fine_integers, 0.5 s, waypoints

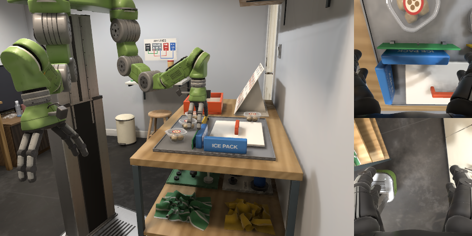R 418 -488 138, 18 0 -98, 3 -100 0, 126, tips 18 -74 147, 18 74 147, -18 74 147, -18 -74 147. L 533 83 96, -1 1 -100, -26 96 1, 126, tips 18 93 134, 18 -92 134, -18 -92 134, -18 92 134. Base. Camera 974 -833 412, -49 83 -28, 86 50 -3
41789,-48773,13772,-31274,-531,-2766,12610,1842,-7384,14667,1842,7365,14673,-1842,7366,14673,-1842,-7366,14673,53296,8285,9563,4170,-31056,-108,12610,1842,9259,13400,1842,-9211,13441,-1842,-9211,13442,-1842,9211,13441,0,0,0

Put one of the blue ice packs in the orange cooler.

41720,-48736,13832,-31279,-533,-2795,12610,1842,-7381,14668,1842,7362,14674,-1842,7362,14674,-1842,-7362,14674,52460,8861,5212,4273,-31088,-44,12610,1842,9248,13410,1842,-9239,13424,-1842,-9239,13424,-1842,9239,13424,-8,-7,-2
